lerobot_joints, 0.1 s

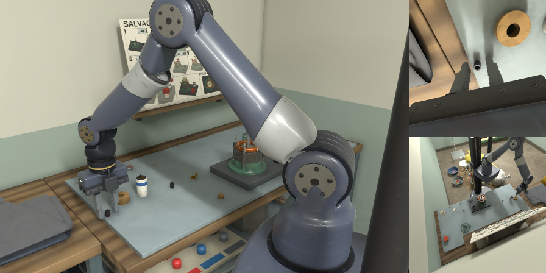R joints -5 52 79 0 49 25, 560 44 28, 0 0 -100, -33 -94 0, 31. Torso joints 534. Base. Camera -30 577 514, 46 -82 -35, -87 -49 0
{"j1.pos": -5.0, "j2.pos": 52.2, "j3.pos": 79.2, "j4.pos": -0.2, "j5.pos": 48.5, "j6.pos": 24.6, "grip.pos": 28, "t1.pos": 534.5, "forward.pos": 0.0, "left.pos": 0.0, "turn_left.pos": 0.0}

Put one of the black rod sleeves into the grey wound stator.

{"j1.pos": -5.0, "j2.pos": 52.2, "j3.pos": 79.2, "j4.pos": -0.2, "j5.pos": 48.6, "j6.pos": 24.6, "grip.pos": 0, "t1.pos": 534.4, "forward.pos": 0.0, "left.pos": 0.1, "turn_left.pos": 0.0}
